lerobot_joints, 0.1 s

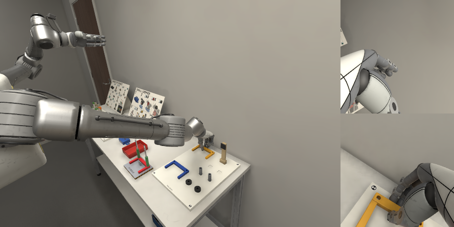R joints 57 37 -87 53 42 -34 77, 817 -320 33, 1 5 -100, 96 -27 0, 16, tips 15 32 135, 26 64 135, 7 63 136, -11 44 71. L joints 71 66 -20 131 -133 85 -31, 582 133 694, 66 -75 -11, -74 -67 12, 104, tips 9 10 133, 25 -112 135, 7 -113 135, -11 -113 131. Torso joints 898. Base. Camera 8 -705 684, 72 55 -42, 57 -81 -9
{"right_j1.pos": 57.4, "right_j2.pos": 36.9, "right_j3.pos": -86.6, "right_j4.pos": 52.6, "right_j5.pos": 42.2, "right_j6.pos": -34.1, "right_j7.pos": 76.9, "right_grip.pos": 15, "right_thumb_x.pos": 15.4, "right_thumb_y.pos": 31.8, "right_thumb_z.pos": 134.8, "right_index_x.pos": 25.9, "right_index_y.pos": 64.1, "right_index_z.pos": 135.3, "right_middle_x.pos": 6.8, "right_middle_y.pos": 63.5, "right_middle_z.pos": 135.6, "right_ring_x.pos": -10.8, "right_ring_y.pos": 43.7, "right_ring_z.pos": 71.4, "left_j1.pos": 71.5, "left_j2.pos": 65.6, "left_j3.pos": -20.0, "left_j4.pos": 130.8, "left_j5.pos": -132.8, "left_j6.pos": 85.1, "left_j7.pos": -31.3, "left_grip.pos": 100, "left_thumb_x.pos": 8.8, "left_thumb_y.pos": 9.9, "left_thumb_z.pos": 133.1, "left_index_x.pos": 24.9, "left_index_y.pos": -112.5, "left_index_z.pos": 134.8, "left_middle_x.pos": 6.5, "left_middle_y.pos": -112.5, "left_middle_z.pos": 135.3, "left_ring_x.pos": -11.4, "left_ring_y.pos": -113.3, "left_ring_z.pos": 131.3, "t1.pos": 898.1, "forward.pos": 0.0, "left.pos": 0.0, "turn_left.pos": 0.0}

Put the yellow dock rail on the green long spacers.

{"right_j1.pos": 57.5, "right_j2.pos": 38.1, "right_j3.pos": -86.2, "right_j4.pos": 54.8, "right_j5.pos": 41.5, "right_j6.pos": -35.1, "right_j7.pos": 77.6, "right_grip.pos": 0, "right_thumb_x.pos": 19.4, "right_thumb_y.pos": 64.9, "right_thumb_z.pos": 122.8, "right_index_x.pos": 22.9, "right_index_y.pos": 47.1, "right_index_z.pos": 130.3, "right_middle_x.pos": 5.8, "right_middle_y.pos": 51.5, "right_middle_z.pos": 129.6, "right_ring_x.pos": -10.8, "right_ring_y.pos": 43.7, "right_ring_z.pos": 68.4, "left_j1.pos": 71.5, "left_j2.pos": 65.6, "left_j3.pos": -19.9, "left_j4.pos": 130.9, "left_j5.pos": -132.7, "left_j6.pos": 85.3, "left_j7.pos": -31.2, "left_grip.pos": 100, "left_thumb_x.pos": 8.8, "left_thumb_y.pos": 9.9, "left_thumb_z.pos": 133.1, "left_index_x.pos": 24.9, "left_index_y.pos": -112.5, "left_index_z.pos": 134.8, "left_middle_x.pos": 6.5, "left_middle_y.pos": -112.5, "left_middle_z.pos": 135.3, "left_ring_x.pos": -11.4, "left_ring_y.pos": -113.3, "left_ring_z.pos": 131.3, "t1.pos": 898.1, "forward.pos": 0.0, "left.pos": 0.0, "turn_left.pos": 0.0}
